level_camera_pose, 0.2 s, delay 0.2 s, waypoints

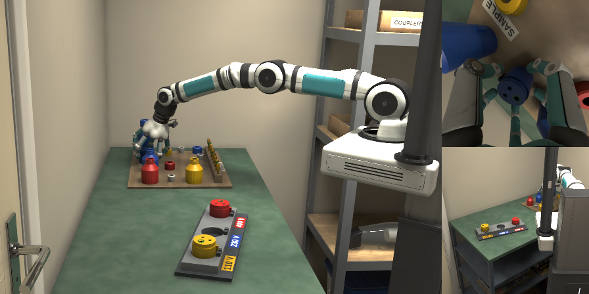R -256 534 1751, -34 92 19, -2 19 -98, 75, tips 0 -45 146, 43 -14 147, 27 37 147, -27 37 146, -43 -14 147. Base. Camera 581, 1 27 96, 100 -4 0
R436633688466592519498519402075t500500500i500500500m500500500r500500500l500500500 B500500500

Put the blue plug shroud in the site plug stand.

R436633688466592519498519402050t500513500i486505500m491489500r508489500l514504500
